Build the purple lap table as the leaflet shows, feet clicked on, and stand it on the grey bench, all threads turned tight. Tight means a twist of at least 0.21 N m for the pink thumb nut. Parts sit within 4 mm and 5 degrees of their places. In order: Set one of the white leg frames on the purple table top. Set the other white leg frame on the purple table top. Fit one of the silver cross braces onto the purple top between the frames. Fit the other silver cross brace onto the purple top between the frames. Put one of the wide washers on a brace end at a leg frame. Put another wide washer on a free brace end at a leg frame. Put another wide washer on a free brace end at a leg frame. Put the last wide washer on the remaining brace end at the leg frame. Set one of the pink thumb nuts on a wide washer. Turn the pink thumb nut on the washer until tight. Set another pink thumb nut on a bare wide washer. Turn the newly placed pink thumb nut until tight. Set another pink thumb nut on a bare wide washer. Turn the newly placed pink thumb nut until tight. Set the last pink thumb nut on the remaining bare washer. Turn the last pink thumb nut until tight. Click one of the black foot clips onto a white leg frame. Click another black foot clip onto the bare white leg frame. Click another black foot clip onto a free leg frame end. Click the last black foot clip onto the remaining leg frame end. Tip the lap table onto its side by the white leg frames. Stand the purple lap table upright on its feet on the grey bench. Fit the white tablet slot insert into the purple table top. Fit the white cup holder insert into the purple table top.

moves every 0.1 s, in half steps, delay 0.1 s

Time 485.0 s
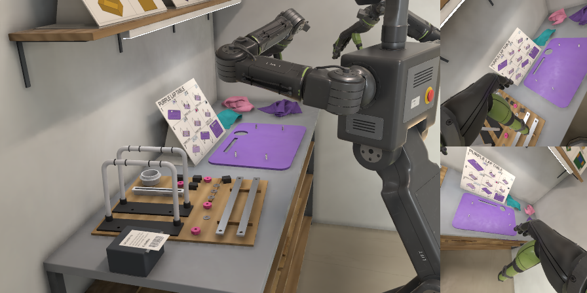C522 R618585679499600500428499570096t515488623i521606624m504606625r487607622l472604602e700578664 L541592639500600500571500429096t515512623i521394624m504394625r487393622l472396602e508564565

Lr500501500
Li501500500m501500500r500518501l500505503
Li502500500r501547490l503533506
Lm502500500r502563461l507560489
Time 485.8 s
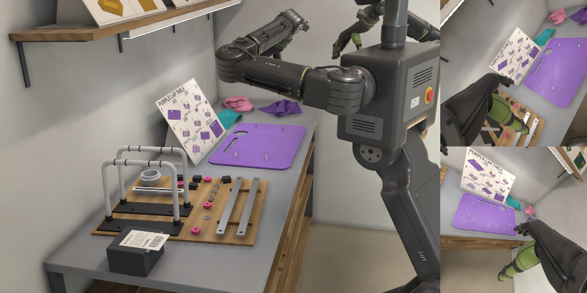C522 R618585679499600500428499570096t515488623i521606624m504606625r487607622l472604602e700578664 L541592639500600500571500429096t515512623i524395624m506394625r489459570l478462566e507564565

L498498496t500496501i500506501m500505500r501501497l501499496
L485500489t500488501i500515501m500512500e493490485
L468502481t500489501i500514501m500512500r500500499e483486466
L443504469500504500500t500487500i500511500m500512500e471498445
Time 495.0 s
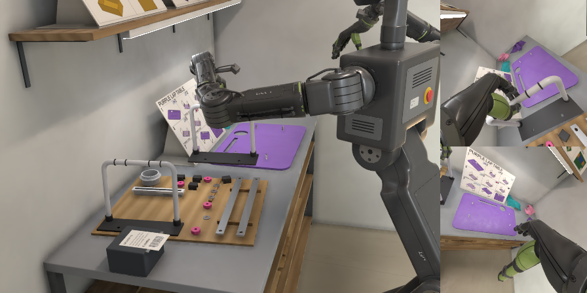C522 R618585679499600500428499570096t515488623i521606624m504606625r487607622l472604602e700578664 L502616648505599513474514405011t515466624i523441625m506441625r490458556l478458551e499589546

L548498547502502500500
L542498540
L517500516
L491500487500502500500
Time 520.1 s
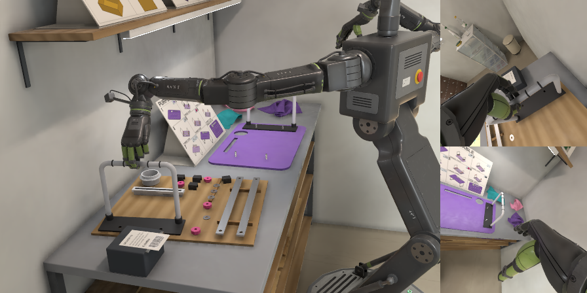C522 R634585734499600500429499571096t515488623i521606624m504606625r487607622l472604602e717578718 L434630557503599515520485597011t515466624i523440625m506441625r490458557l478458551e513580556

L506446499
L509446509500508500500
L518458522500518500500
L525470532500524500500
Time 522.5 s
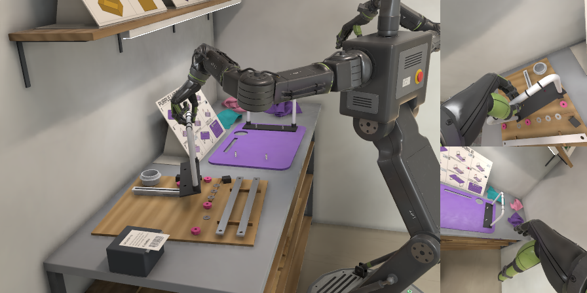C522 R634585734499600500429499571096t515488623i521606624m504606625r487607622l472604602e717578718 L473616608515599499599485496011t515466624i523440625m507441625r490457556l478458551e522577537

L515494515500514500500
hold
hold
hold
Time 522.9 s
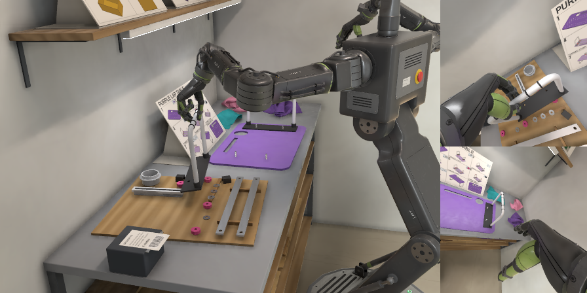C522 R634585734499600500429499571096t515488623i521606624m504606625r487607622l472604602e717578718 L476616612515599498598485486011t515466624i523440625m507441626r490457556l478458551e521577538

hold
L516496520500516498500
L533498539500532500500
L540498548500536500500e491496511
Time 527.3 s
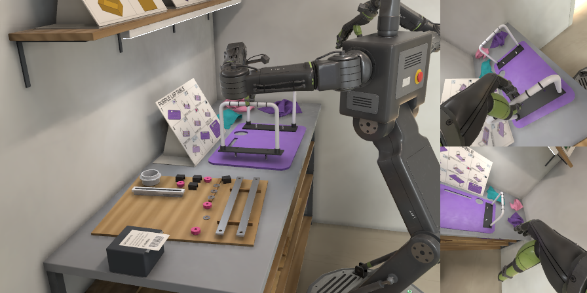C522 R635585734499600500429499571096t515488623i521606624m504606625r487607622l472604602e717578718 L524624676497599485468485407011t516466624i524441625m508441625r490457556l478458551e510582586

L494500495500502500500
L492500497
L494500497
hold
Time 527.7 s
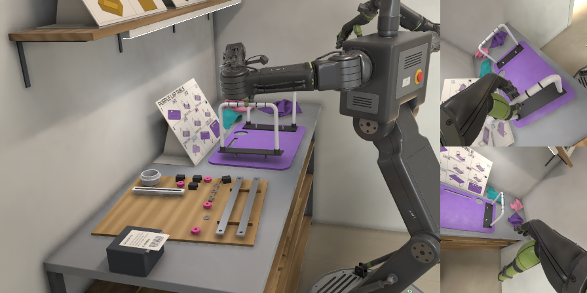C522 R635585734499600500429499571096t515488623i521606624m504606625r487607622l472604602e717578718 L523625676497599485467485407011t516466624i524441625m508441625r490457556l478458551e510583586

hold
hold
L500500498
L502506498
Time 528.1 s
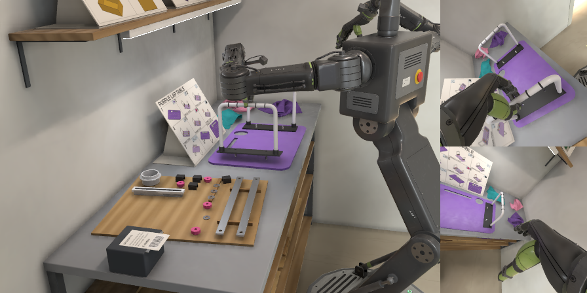C522 R635585734499600500429499571096t515488623i521606624m504606625r487607622l472604602e717578718 L523625676497599485467485407011t516467624i524441625m508441625r490457556l478458551e510583586

L502506498
L502504498
L500504498
L500504496
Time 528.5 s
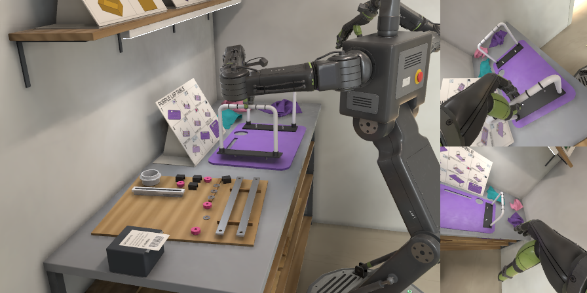C522 R635585734499600500429499571096t515488623i521606624m504606625r487607622l472604602e717578718 L523627676497599485467485407011t516467624i524441625m508441625r490457556l478458551e510584586

hold
hold
Lt502478492i498507498
hold
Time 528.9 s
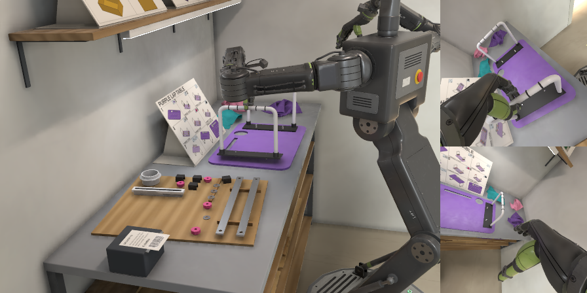C522 R635585734499600500429499571096t515488623i521606624m504606625r487607622l472604602e717578718 L523628676497599485467485407011t516467624i524441625m508441625r490457556l478458551e510584586

L500498496
L499508490504500500500
L498518482508500499500
L496518476512500497500
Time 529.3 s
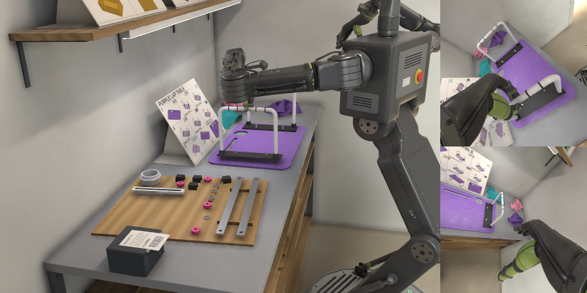C522 R635585734499600500429499571096t515488623i521606624m504606625r487607622l472604602e717578718 L523630674497599488467487407011t516467624i523440625m508441625r490457556l478458551e510586583

L494512473512500497500
L494506473510500497500
L496504480510500497500
L497502486508500499500
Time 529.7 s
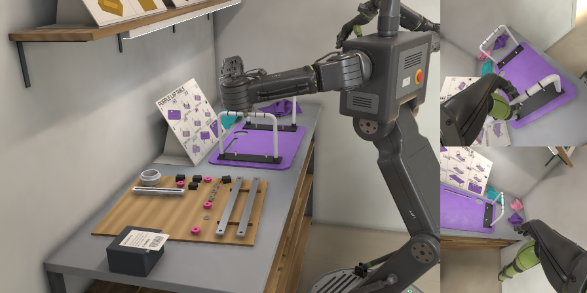C522 R635585734499600500429499571096t515488623i521606624m504606625r487607622l472604602e717578718 L522633670499600497467496406011t516467624i523440625m508441625r490457556l478458551e511589574

L501500490
L501498494
hold
hold
hold
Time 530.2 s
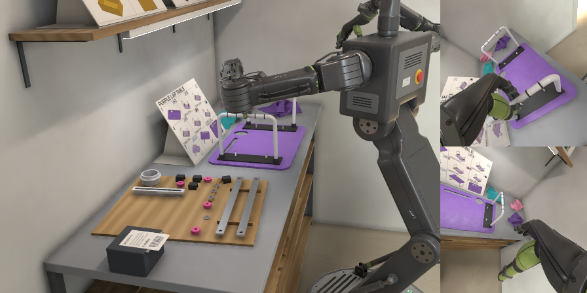C522 R635585734499600500429499571096t515488623i521606624m504606625r487607622l472604602e717578718 L522633669499600498467498406011t516467625i524440625m507441625r490457556l478458551e511589572

L500498498t500489497i500504499m498508496
Lt500501500i500501500m500501500
Lt500502500i500498500m500498500
Lt500504500i500495500m501496500
Lt500509500i500489500m500488500r500501502l500501501
Lt499508500m500488500r500500504l500501504
Li500495500m499493500r500501504l500501503
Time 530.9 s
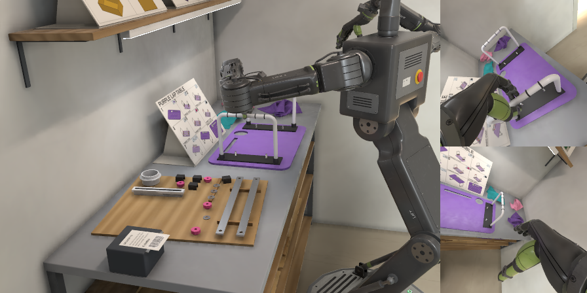C522 R635585734499600500429499571096t515488623i521606624m504606625r487607622l472604602e717578718 L522633669499600498467498406026t516474625i524433625m508433625r490458557l478459552e511589572

Lt499501500i500499500l501501505
Lr500503504
Lr500502504l501501504
L500490498r500501504
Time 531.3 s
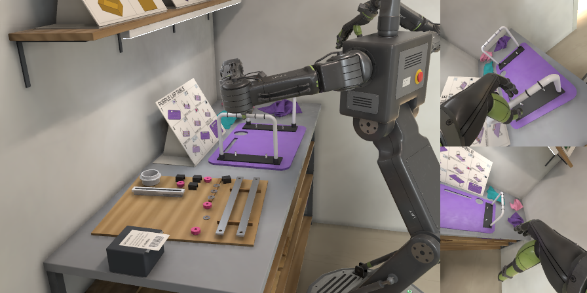C522 R635585734499600500429499571096t515488623i521606624m504606625r487607622l472604602e717578718 L522633669499600498467498406032t515477625i524430625m507429625r490459562l479460557e511589572

L500474498r500500502
L502458496r500500502l500500501
L502450496
L499450484502494498500
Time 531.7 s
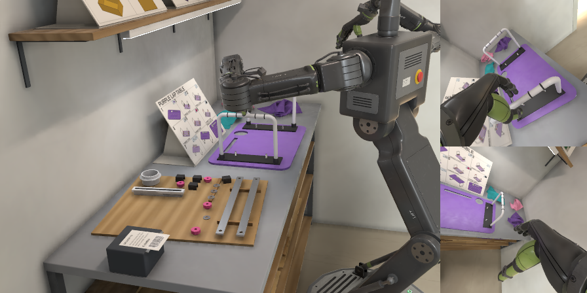C522 R635585734499600500429499571096t515488623i521606624m504606625r487607622l472604602e717578718 L522627669499600498467498406032t515477625i524430625m507429625r490460565l479461559e510586572

L499456464502484498500
L499470444500476500500
L499488430500472500500
L499500428500470500500
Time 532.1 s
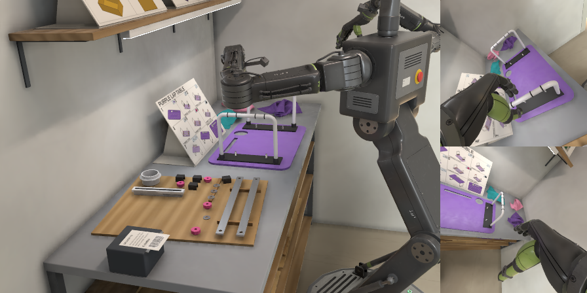C522 R635585734499600500429499571096t515488623i521606624m504606625r487607622l472604602e717578718 L521619660500600499480499402032t515477625i524430625m507429625r490460566l479461560e512583560

L498506436500472500500
L499506446500474498500
L500504456500478498500
L501504472500484500500
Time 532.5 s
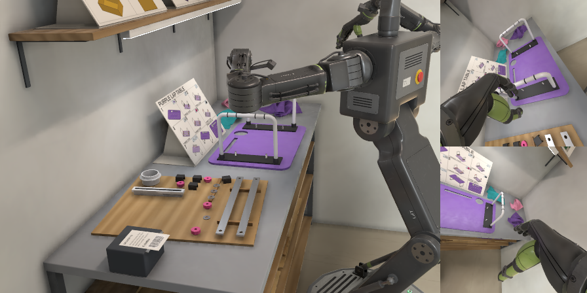C522 R635585734499600500429499571096t515488623i521606624m504606625r487607622l472604602e717578718 L521621646500600499501499400032t515477625i524430625m507429625r490460566l479461560e517581546

L501504492500490500500
L502504504498494500500
L501502508
L499500508
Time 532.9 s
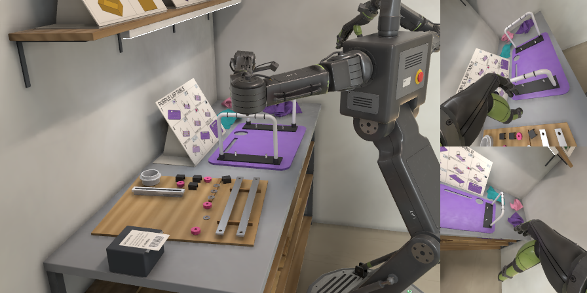C522 R635585734499600500429499571096t515488623i521606624m504606625r487607622l472604602e717578718 L521622645501600498508498400032t515477625i524430625m507429625r490460566l479461560e517582546

L500500502
hold
hold
hold
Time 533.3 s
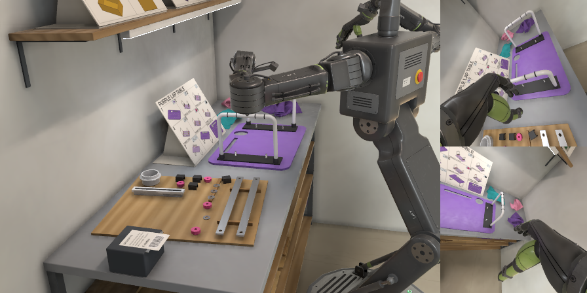C522 R635585734499600500429499571096t515488623i521606624m504606625r487607622l472604602e717578718 L521622646501600498508498400032t515477625i524430625m507429625r490460566l479461560e517582547

hold
Le500510500
Re500498500 Le502526504
L502498498e501536508
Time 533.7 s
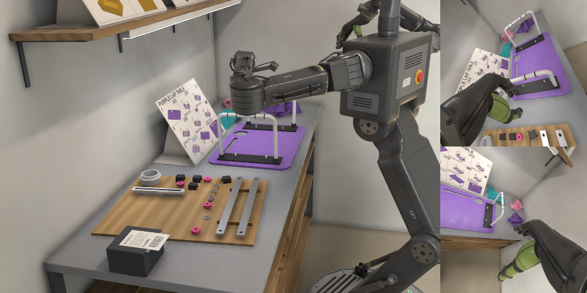C522 R635585734499600500429499571096t515488623i521606624m504606625r487607622l472604602e717578719 L521622646501600498508498400032t515477625i524430625m507429625r490460566l479461560e517585547

Le501536506
Re500500502 Le503538508
Le503540510
Re502496498 Le505542513
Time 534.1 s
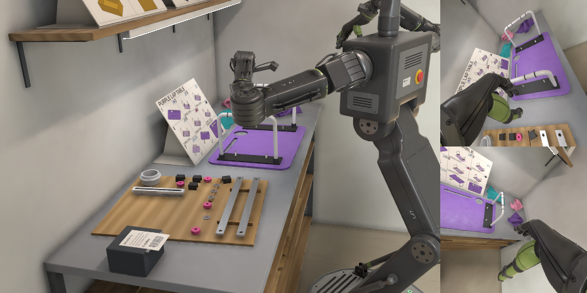C522 R635585734499600500429499571096t515488623i521606624m504606625r487607622l472604602e717579719 L521622646501600499508498400032t515477625i524430625m507429625r490460566l479461560e517593549

Le506548517
L502498500500500502500e506548521
Le508552525
Le511558529
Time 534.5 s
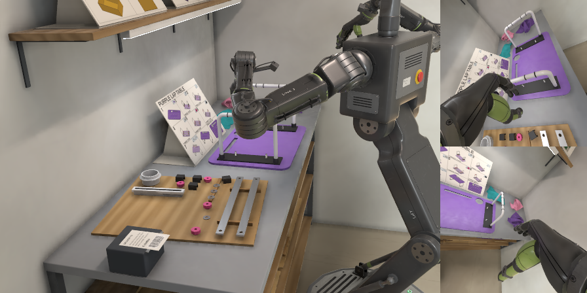C522 R635585734499600500429499571096t515488623i521606624m504606625r487607622l472604602e717579719 L521622646500600499508499400032t515477625i524430625m507429625r490460566l479461560e519604553

Le515560534
Le517554534
hold
hold
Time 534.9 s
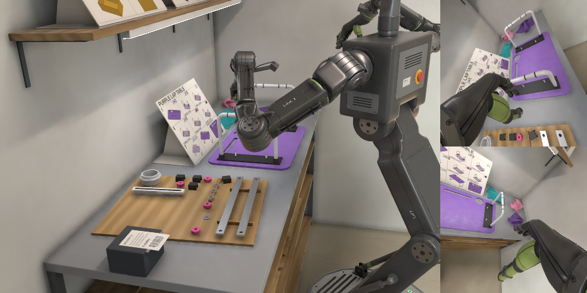C522 R635585734499600500429499571096t515488623i521606624m504606625r487607622l472604602e717578718 L521622646501600499509499400032t515477625i524430625m507429625r490460566l479461560e522614559

hold
L500502478t500501500i500499500m500499500
L500510456500496500500e515496449
L498522434500486498500e530494418
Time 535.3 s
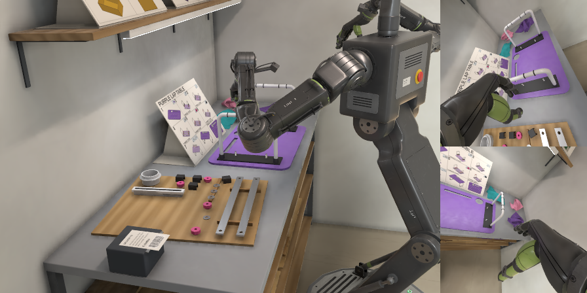C522 R635585734499600500429499571096t515488623i521606624m504606625r487607622l472604602e717578718 L521623642500600498510498401033t515477625i524429625m507429625r490460566l479461560e523613554

L498532417500478496500e540470389
L497534421501472492500e544462394
L496534433499468486500e547484422
L495536443498468480500
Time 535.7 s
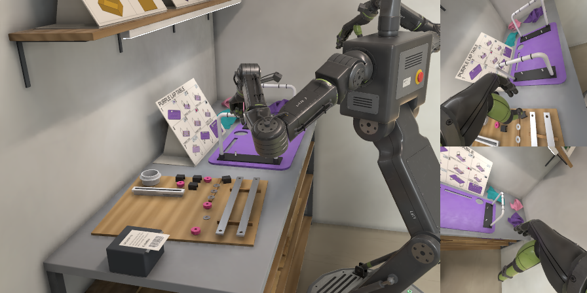C522 R635585734499600500429499571096t515488623i521606624m504606625r487607622l472604602e717578718 L520631625507600500530497405034t515478625i524429625m507428625r490460566l479461560e533609532

L495534447498470478500
L495536449496470478500
L495534449496468480500
L495536445494468483500
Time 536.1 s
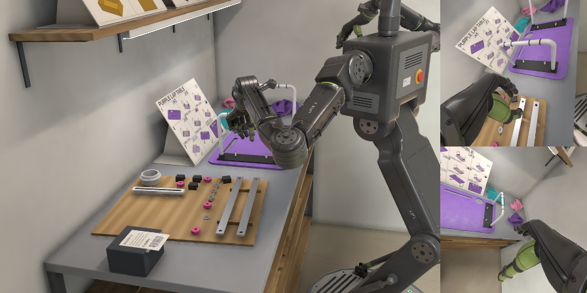C522 R635585734499600500429499571096t515488623i521606624m504606625r487607622l472604602e717578718 L519639614524597502551489415034t515478625i524429625m507428625r490460566l479461560e545615526

L497538443491466489500
L499538444490466497500
L499536446490466503500
L499536448491466511500
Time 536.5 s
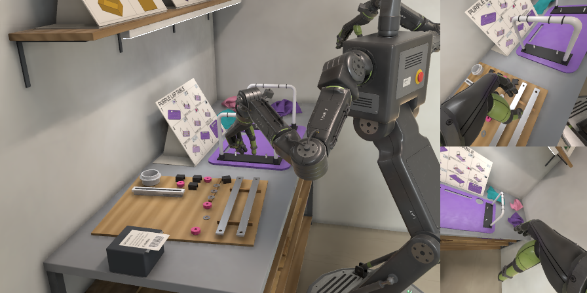C522 R635585734499600500429499571096t515488623i521606624m504606625r487607622l472604602e717578718 L519647601527596503571482432034t515478625i524429625m507428625r490460566l479461560e558621521

L501534450490468517500
L502532454492470519500
L500532456494470522500
L500534454494468522500
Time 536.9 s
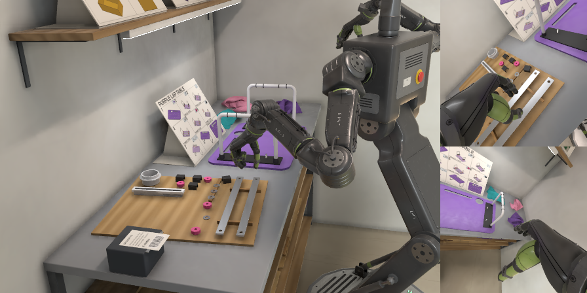C522 R635585734499600500429499571096t515488623i521606624m504606625r487607622l472604602e717578718 L519655590513599502588490453034t515478625i524429625m507428625r490460566l479461560e576626519

L500538452496468520500
L500544452497470514500
L500548456497472508500
L499544470500480504500
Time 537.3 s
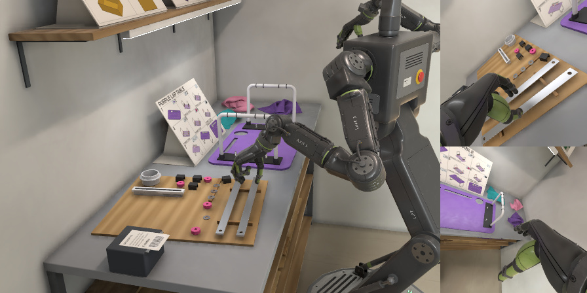C522 R635585734499600500429499571096t515488623i521606624m504606625r487607622l472604602e717578718 L519665580502600501597499475034t515478625i524429625m507428625r490460566l479461560e595630521

L497536484500488502500
L497524494
L498514498
L498506500
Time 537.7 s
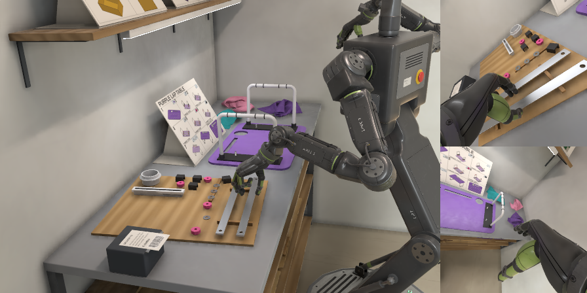C522 R635585734499600500429499571096t515488623i521606624m504606625r487607622l472604602e717578718 L518671577501600501598499481034t515478625i524429625m507428625r490460566l479461560e599632523

hold
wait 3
L498500502
hold
L498500502
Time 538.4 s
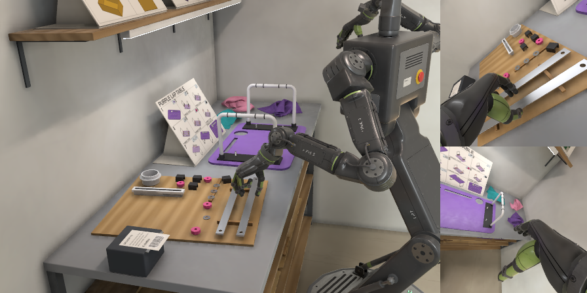C522 R635585734499600500429499571096t515488623i521606624m504606625r487607622l472604602e717578718 L518671578501600501598499481034t515478625i524429625m507428625r490460566l479461560e599632523

hold
hold
hold
L498516498
L496532496500498500500
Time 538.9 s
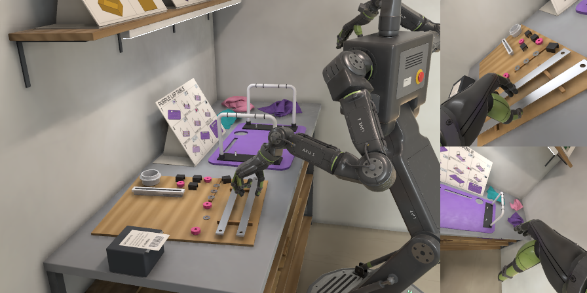C522 R635585734499600500429499571096t515488623i521606624m504606625r487607622l472604602e717578718 L518672578501600501598499481034t515478625i524429625m507428625r490460566l479461560e599632523

L498536496
L498530498
L498520500
L498510500
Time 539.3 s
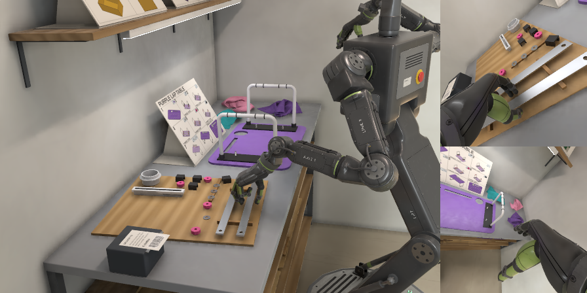C522 R635585734499600500429499571096t515488623i521606624m504606625r487607622l472604602e717578718 L518679577501600501598499481034t515478625i524429625m507428625r490460566l479461560e601634525

L500504500
hold
hold
hold
Lt500493500i500511500m500511500
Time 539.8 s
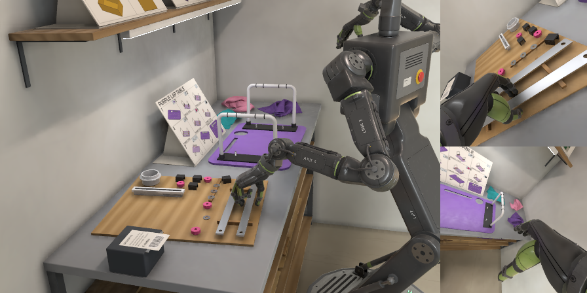C522 R635585734499600500429499571096t515488623i521606624m504606625r487607622l472604602e717578718 L518680577501600501598500481034t515478625i524429625m507428625r490460566l479461560e601634525

hold
Li500505500m500506500
Lt500498500i500501500m499501500
Lt501489497i499504498m499504498r500500499l500500499
Lt502481494i499509497m499509496r500500497l500500497
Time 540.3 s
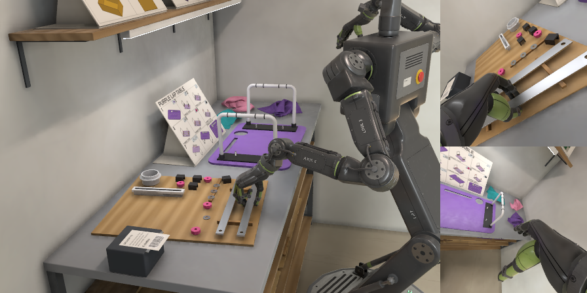C522 R635585734499600500429499571096t515488623i521606624m504606625r487607622l472604602e717578718 L518680577501600501598499481021t515472625i524436626m506436626r490460566l479461559e601634525

Lt502476492i498512496m500512495l501500497
Lr500500497
Li498513496r500500497l501499498
Ll500500498
Lr500500497l500500498
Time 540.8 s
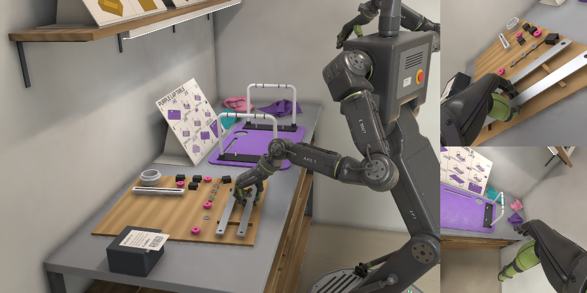C522 R635585734499600500429499571096t515488623i521606624m504606625r487607622l472604602e717578718 L518680577501600501598499481019t515471624i524438625m507437625r490460562l479460556e601634525

Lt502477492i498512496r500500497l500500498
hold
L498492500r500499498l500499498
L498480500
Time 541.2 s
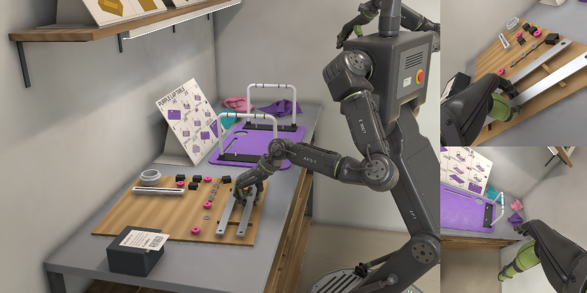C522 R635585734499600500429499571096t515488623i521606624m504606625r487607622l472604602e717578718 L518679577501600501598499482019t515471624i523438625m507437625r491460558l479460553e601634525

L498464500
L498450502r499499499l500499499
L495438512
L490428525
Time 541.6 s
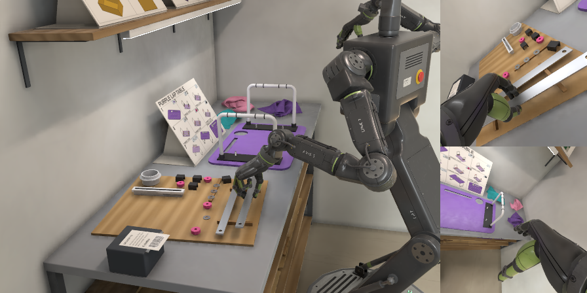C522 R635585734499600500429499571096t515488623i521606624m504606625r487607622l472604602e717578718 L518669578501600501598500481018t515471624i523438625m507437625r490459557l478459552e597633523

L482420541500502500500r500499499l500499499
L477416556500504500500e388508512
L476416564498504498500
L476418568498504498500
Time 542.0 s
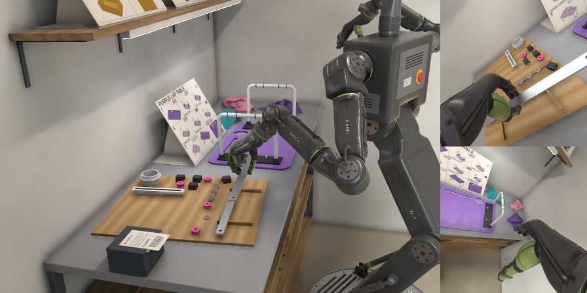C522 R635585734499600500429499571096t515488623i521606624m504606625r487607622l472604602e717579719 L513651590501600501598499479018t515471624i523438625m507437625r490458556l478458551e575634526

L475420570500504500500
L477424574500506500500e363462546
L479430574e364428534
L479436572500504500500e375408531
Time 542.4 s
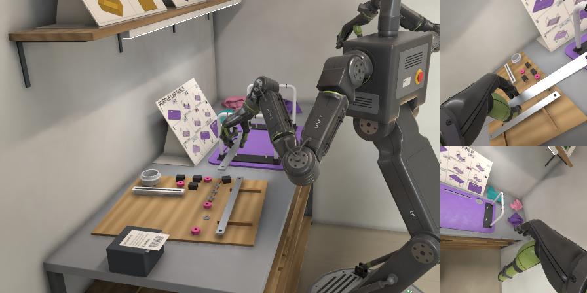C522 R635585734499600500429499571096t515488623i521606624m504606625r487607622l472604602e717578718 L508635606501600500597499475018t515471624i523438625m507437625r490458556l478458551e544625536

L481444571e398420543
L483452573502502498500e423458569
L483454577504504498500e443490591
Re502498498 L484456587e449486598
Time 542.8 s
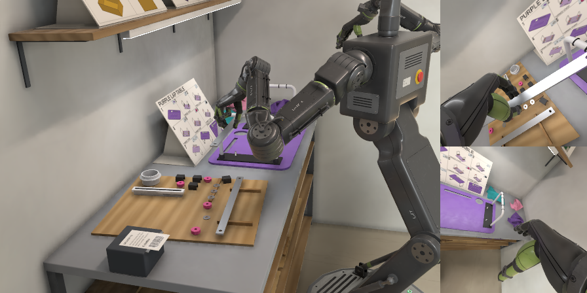C522 R635585734499600500429499571096t515488623i521606624m504606625r487607622l472604602e716579719 L504624623502600500596498473018t515471624i523438625m507437625r490458556l478458551e526615550

L485456597502504502500e449464596
L485460601502506502500e455454592
L487466601502506500500e464450587
L487470601502504500500e470446584
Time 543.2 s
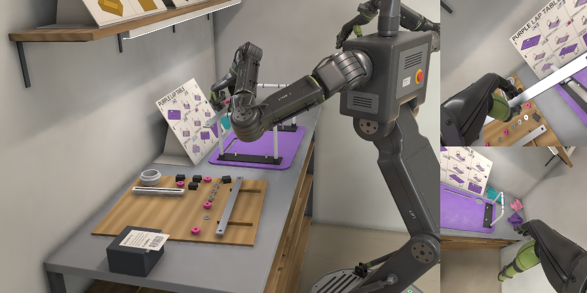C522 R635586734499600500429499571096t515488623i521606624m504606625r487607622l472604602e717578718 L500617645502600500595498469018t515471624i523438625m507437625r490458556l478458551e515606571

L486472603502504500500e477444578
L488476603504506500500e490458585
L488476605e501474593
L488478607502504502500
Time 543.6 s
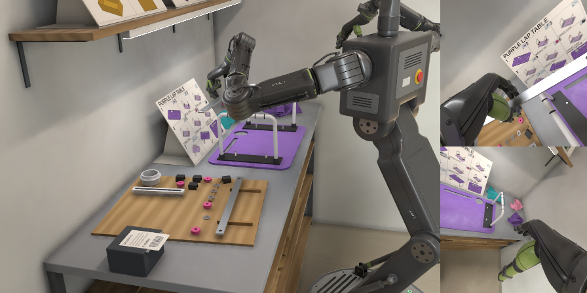C522 R635585734499600500429499571096t515488623i521606624m504606625r487607622l472604602e717578718 L497611668502600500594498467018t515471624i523438625m507437625r490458556l478458551e513596590

L488480605502506502500
L490482604504506500500
L491484600504506500500
L491488598
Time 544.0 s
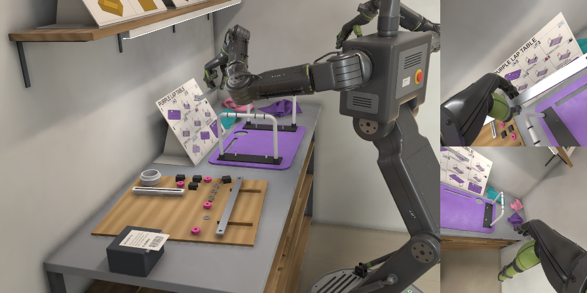C522 R635585734499600500429499571096t515488623i521606624m504606625r487607622l472604602e717578718 L495608691502600500593498463018t515471624i523438625m507437625r490458556l478458551e517590611

L491492594502506502500
L499512550
L509534493504504500500
L510536461
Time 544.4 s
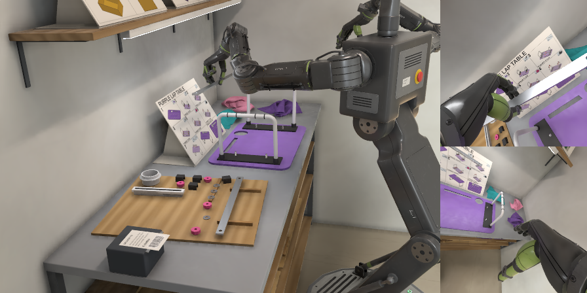C522 R635586735499600500429499571096t515488623i521606624m504606625r487607622l472604602e717578718 L495611703501600500592499460018t515471624i523438625m507437625r490458556l478458551e521589619

L508524457
L507514469e488510475
L506508482
L503500492
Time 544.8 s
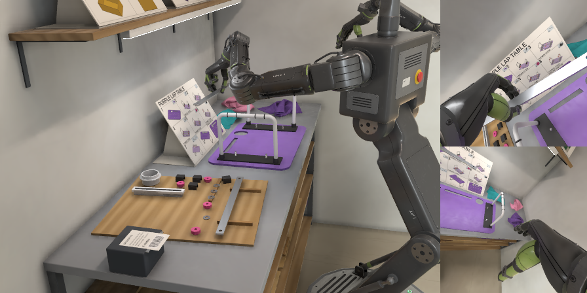C522 R635585734499600500429499571096t515488623i521606624m504606625r487607622l472604602e717578718 L496615696501600501592500460018t515471624i523438625m507437625r490458556l478458551e519593612

hold
hold
hold
hold
